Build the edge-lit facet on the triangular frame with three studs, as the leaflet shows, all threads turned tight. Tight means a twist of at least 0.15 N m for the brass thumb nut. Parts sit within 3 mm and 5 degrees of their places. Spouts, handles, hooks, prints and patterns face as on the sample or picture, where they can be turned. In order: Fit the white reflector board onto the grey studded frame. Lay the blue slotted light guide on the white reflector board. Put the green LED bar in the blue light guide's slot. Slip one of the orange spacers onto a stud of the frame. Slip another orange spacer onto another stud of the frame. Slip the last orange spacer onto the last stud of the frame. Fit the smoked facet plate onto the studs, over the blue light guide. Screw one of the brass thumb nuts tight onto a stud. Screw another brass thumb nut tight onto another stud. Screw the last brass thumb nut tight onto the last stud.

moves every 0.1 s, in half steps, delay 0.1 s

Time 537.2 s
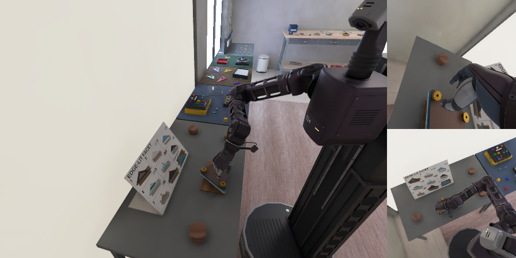C536 R528654382500600500425500434026t512513604i513565605m505537560r492534553l482533548e556608464

R500462497l501500501
R500482497501500502500l500500501
Rr500500501l500500501
Rl500500501
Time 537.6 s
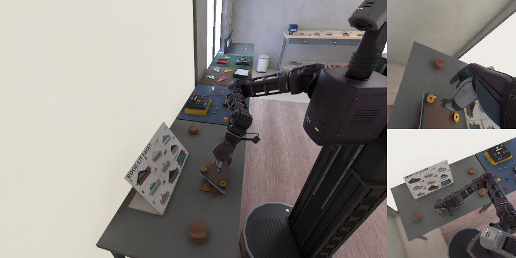C536 R528645382500600500425500434025t512513604i513564605m506537562r492534555l482533549e554602464

hold
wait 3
R503504497
hold
hold
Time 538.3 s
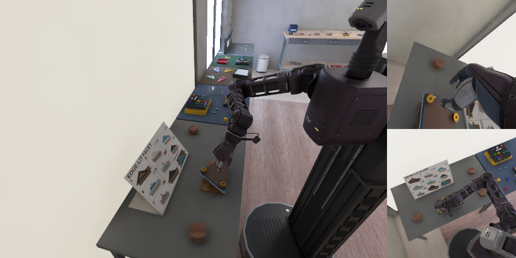C536 R528645381500600500425500434025t512513604i513564605m506537562r492534556l482533550e554602464

hold
hold
hold
hold
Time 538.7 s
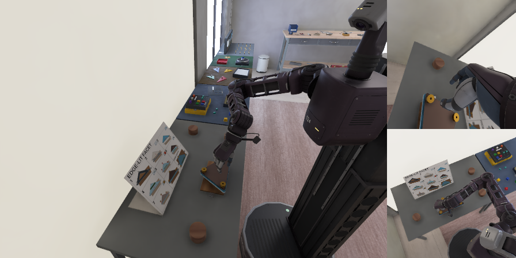C536 R528645381500600500425500434025t512513604i513564605m506537562r492534556l482533550e554603464

hold
hold
hold
hold
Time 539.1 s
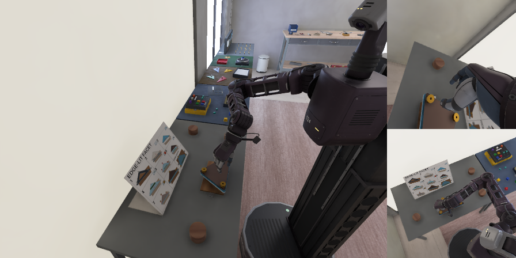C536 R528645381500600500425500434025t512513604i513564605m506537562r492534556l482533550e554603464

done
